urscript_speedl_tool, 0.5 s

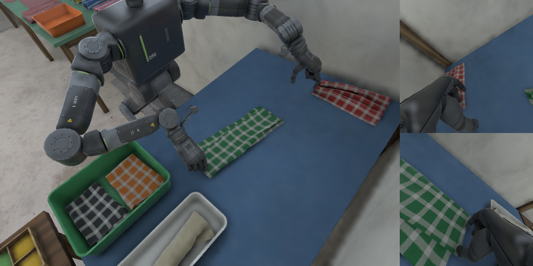R -92 723 415, 0 100 0, 66 0 -75, 29, tips 15 17 124, 15 77 126, 6 43 75, -10 40 66, -22 39 59. L 355 634 712, 0 100 0, -85 0 52, 48, tips 15 -4 124, 15 -89 125, 6 -44 74, -10 -41 66, -21 -39 59. Base. Camera 740, -9 79 61, 99 12 0

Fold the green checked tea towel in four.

speedl(in_tool([0.000, 0.001, 0.005, 0.00, 0.00, 0.00]), a=5) # right
rq_move(198) # right
set_thumb([0.000, 0.010, 0.000]) # right
set_index([0.000, -0.009, 0.000]) # right
set_middle([0.000, 0.000, 0.000]) # right
set_ring([0.000, 0.000, 0.000]) # right
set_little([0.000, 0.000, 0.000]) # right
speedl(in_tool([0.000, 0.000, 0.000, 0.00, 0.00, 0.00]), a=5) # left
rq_move(128) # left
set_thumb([0.000, 0.000, 0.000]) # left
set_index([0.000, 0.000, 0.000]) # left
set_middle([0.000, 0.000, 0.000]) # left
set_ring([0.000, 0.000, 0.000]) # left
set_little([0.000, 0.000, 0.000]) # left
set_base([0.000, 0.000, 0.000])
